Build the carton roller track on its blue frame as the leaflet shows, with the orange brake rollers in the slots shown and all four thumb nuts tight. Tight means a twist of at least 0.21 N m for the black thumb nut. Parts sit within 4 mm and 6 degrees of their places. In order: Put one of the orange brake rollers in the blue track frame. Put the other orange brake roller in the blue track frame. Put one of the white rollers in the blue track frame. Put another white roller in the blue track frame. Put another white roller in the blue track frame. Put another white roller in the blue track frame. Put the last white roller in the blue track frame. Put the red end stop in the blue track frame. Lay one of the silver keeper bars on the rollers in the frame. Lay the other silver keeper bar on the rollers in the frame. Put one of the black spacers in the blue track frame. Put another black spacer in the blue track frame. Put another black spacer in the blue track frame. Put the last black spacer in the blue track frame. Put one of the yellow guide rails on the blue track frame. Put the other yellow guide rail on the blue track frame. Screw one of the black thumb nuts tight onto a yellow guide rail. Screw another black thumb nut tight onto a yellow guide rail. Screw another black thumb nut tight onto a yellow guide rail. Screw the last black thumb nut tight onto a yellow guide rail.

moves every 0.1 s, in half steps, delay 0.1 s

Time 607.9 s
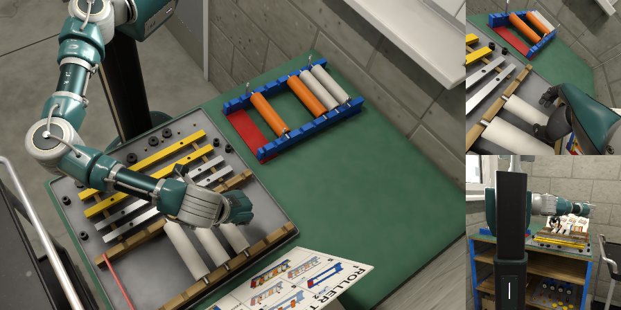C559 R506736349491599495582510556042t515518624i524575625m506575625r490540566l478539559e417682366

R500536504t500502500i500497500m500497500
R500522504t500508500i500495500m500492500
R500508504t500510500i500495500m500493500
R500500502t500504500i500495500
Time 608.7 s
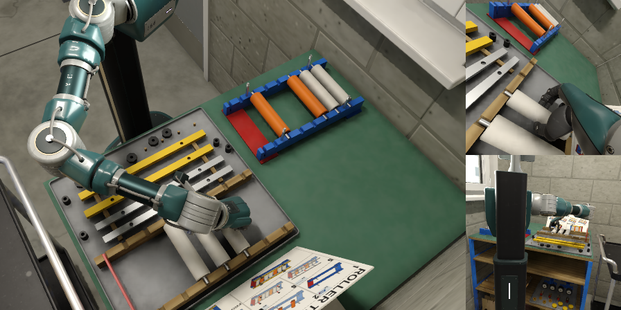C559 R506742349492599494582510556031t515524624i524570625m507570625r490540564l479539558e417684366

Rt503535487i498482495m499482493r500500497
R500484504r500500497l501500498
R500460504r500500497l500500498
R498426504r500500497l500500498
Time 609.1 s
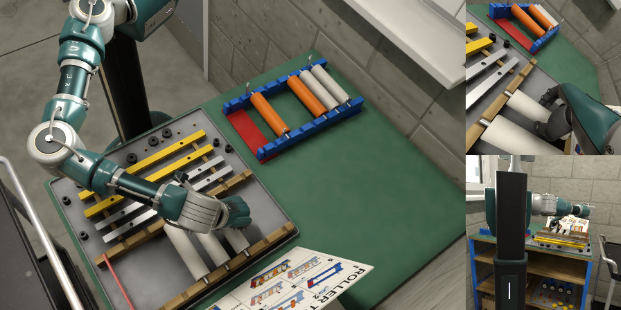C559 R507738349491599495582510556031t515524624i524570625m506570625r490540561l479539555e417683366

R498400504
R507396519t504534487i498483495r500501497l500501498e506464496
R521410546502502498500
R535438573504502494500
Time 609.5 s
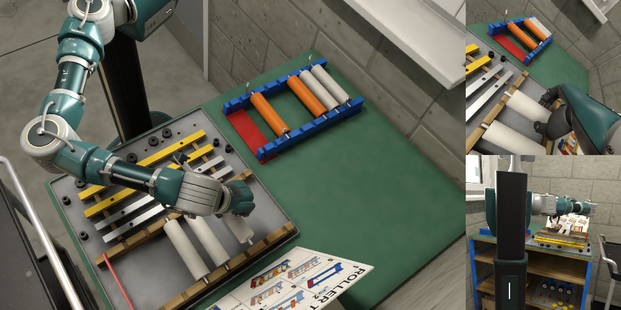C559 R509717355493600495583508555031t515524624i524569625m506570625r491541558l479541552e417676366

R543468591507500492500t504533488i498484495m499483494r499501499l500501498
R547492602507500490500
R549498604507502490500
R549498604507502490500t504532489r500501499e524504500
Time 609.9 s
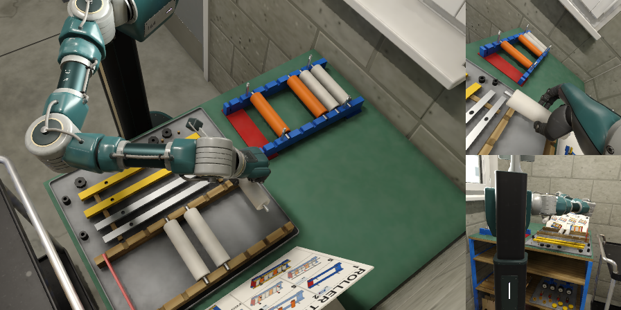C559 R520715376500600500584500555031t515524624i524569625m506570625r490542557l478541551e421678365

R549498604507500490500e530500500
R549498602507500490500
R549498602507502490500t503531489i498485496m500484494r500501499
R549498604507502490500m500485494
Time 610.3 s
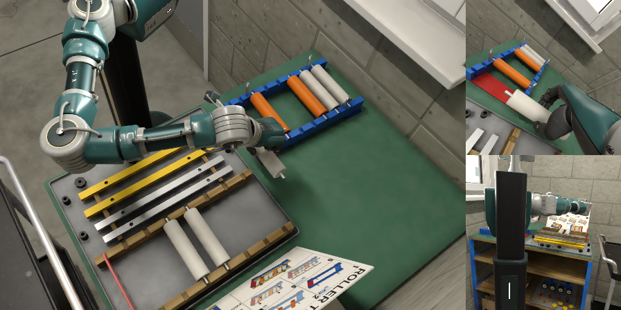C559 R531715397506600505584492554031t515524624i524569625m506569625r490543556l478541551e428678366

R549498604507502490500
R549498602507502490500e552504508
R549498602507502490500
R549498604505500488500
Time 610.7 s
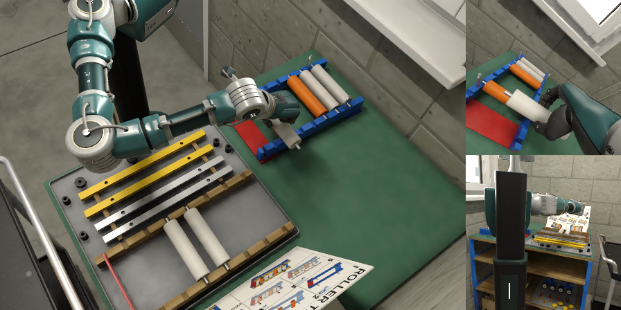C559 R541715416512599509584485553031t515524624i524569625m507569625r490543556l478541551e441679367

R549500604505500488500
R549502602507502488500
R549504600509502489500e566510527
R540528587507502490500e556524528
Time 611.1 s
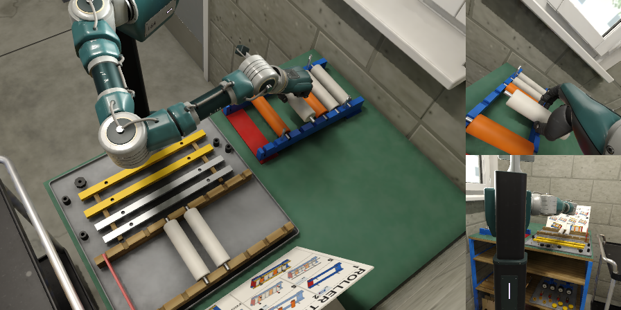C559 R552715437520597513582476551031t515524624i524569625m507569625r490543556l478541551e455682372

R530564562e538542525
R515582535e523544520
R505572512
R500546504
